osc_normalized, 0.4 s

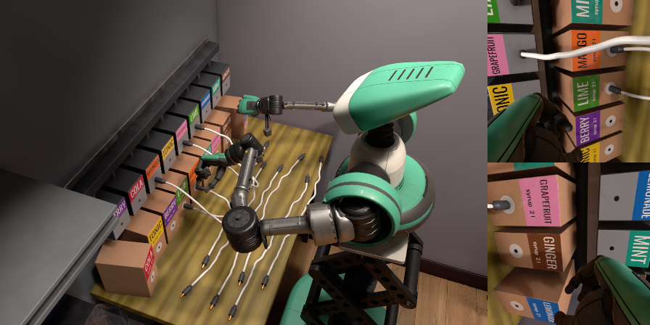R 558 -383 198, 24 -70 -68, 96 27 6, 16, tips 15 25 124, 15 68 125, 6 43 74, -10 41 66, -21 39 60. L 539 80 218, 24 70 -67, -91 40 8, 15, tips 15 -26 124, 15 -68 125, 6 -44 74, -10 -40 66, -21 -39 59. Base. Camera 45 981 1264, 27 -68 -68, -93 -36 0

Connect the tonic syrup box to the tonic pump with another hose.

[-0.211, -0.143, -0.365, -0.013, 0.043, -0.258, 0.67, 0.000, 0.000, 0.000, 0.000, 0.000, 0.000, 0.000, 0.000, 0.000, 0.000, 0.000, 0.000, 0.000, 0.000, 0.000, -0.166, 0.299, -0.398, -0.012, -0.073, 0.414, 0.68, 0.000, 0.000, 0.000, 0.000, 0.000, 0.000, 0.000, 0.000, 0.000, 0.000, 0.000, 0.000, 0.000, 0.000, 0.000, 0.000, 0.000, 0.000]
